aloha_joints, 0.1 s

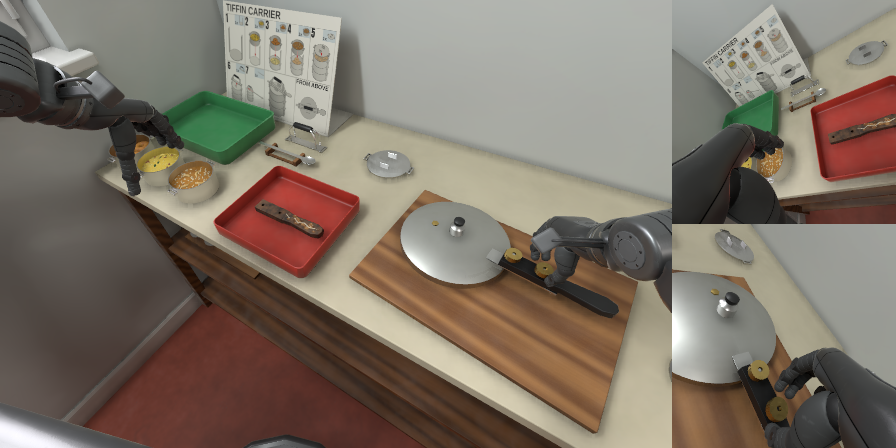R joints 126 83 -117 102 84 -53 15, 505 -448 876, 0 -1 -100, 99 11 0, 35, tips 14 22 124, 24 72 125, 6 72 126, -10 40 66, -21 39 59. L joints 116 52 -73 118 80 -97 64, 466 192 1051, 0 0 -100, -100 0 0, 96, tips 15 12 123, 21 -106 124, 4 -106 125, -13 -107 122, -28 -104 102. Torso joints 188. Base. Camera 118 -206 1368, 64 20 -75, 22 -97 -7
[2.032, 0.905, -1.278, 2.059, 1.398, -1.688, 1.113, 1.00, 0.015, 0.012, 0.123, 0.021, -0.106, 0.124, 0.004, -0.106, 0.125, -0.013, -0.107, 0.122, -0.028, -0.104, 0.102, 2.195, 1.452, -2.047, 1.781, 1.459, -0.924, 0.255, 0.37, 0.014, 0.022, 0.124, 0.024, 0.072, 0.125, 0.006, 0.072, 0.126, -0.010, 0.040, 0.066, -0.021, 0.039, 0.059, 0.188, 0.000, 0.000, 0.000]

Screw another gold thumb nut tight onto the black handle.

[2.032, 0.905, -1.278, 2.059, 1.398, -1.688, 1.113, 1.00, 0.015, 0.012, 0.123, 0.021, -0.106, 0.124, 0.004, -0.106, 0.125, -0.013, -0.107, 0.122, -0.028, -0.104, 0.102, 2.137, 1.421, -2.000, 1.621, 1.843, -0.934, -0.379, 0.37, 0.014, 0.022, 0.124, 0.024, 0.072, 0.125, 0.006, 0.073, 0.126, -0.010, 0.040, 0.066, -0.021, 0.039, 0.059, 0.188, 0.000, 0.000, 0.000]
